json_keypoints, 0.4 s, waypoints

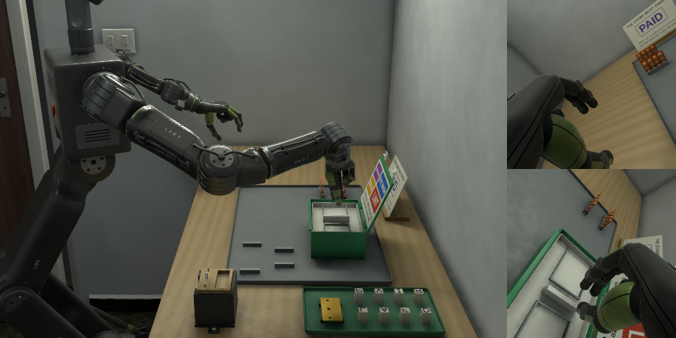R 586 -354 130, 15 -8 -99, 45 89 -1, 14, tips 15 32 124, 24 61 126, 6 61 125, -10 41 63, -22 40 56. L 480 176 176, 39 -14 -91, -86 30 -42, 58, tips 15 -10 124, 24 -83 125, 6 -83 125, -10 -40 66, -21 -39 60. Base. Camera -183 -1641 778, 36 86 -35, 92 -39 -2
{"right": {"points": [568.3, -343.7, 248.5, 578.1, -369.0, 130.4, 593.4, -338.8, 130.1], "thumb": [15.1, 32.5, 124.1], "index": [23.8, 61.5, 125.5], "middle": [6.2, 61.2, 125.2], "ring": [-10.0, 40.6, 62.6], "little": [-21.9, 39.7, 56.2]}, "left": {"points": [432.6, 193.6, 285.0, 446.4, 188.2, 159.7, 513.4, 164.4, 192.5], "thumb": [15.3, -10.2, 124.2], "index": [23.7, -83.4, 125.5], "middle": [6.2, -83.5, 125.3], "ring": [-10.1, -40.2, 65.8], "little": [-21.1, -39.4, 59.5]}, "base": [0.0, 0.0, 0.000]}

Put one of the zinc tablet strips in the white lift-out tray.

{"right": {"points": [568.3, -344.0, 250.8, 578.0, -369.3, 132.7, 593.6, -338.8, 132.4], "thumb": [15.3, 32.0, 124.2], "index": [23.0, 60.9, 125.8], "ring": [-10.0, 40.8, 66.1], "little": [-21.0, 39.8, 58.7]}, "left": {"points": [432.8, 194.3, 284.9, 446.5, 188.9, 159.5, 513.5, 165.1, 192.3], "thumb": [15.3, -9.6, 124.0], "index": [23.6, -83.6, 125.5], "middle": [6.2, -83.9, 125.2], "ring": [-10.1, -40.1, 65.6], "little": [-21.5, -39.5, 58.9]}, "base": [-0.2, -0.2, 0.000]}
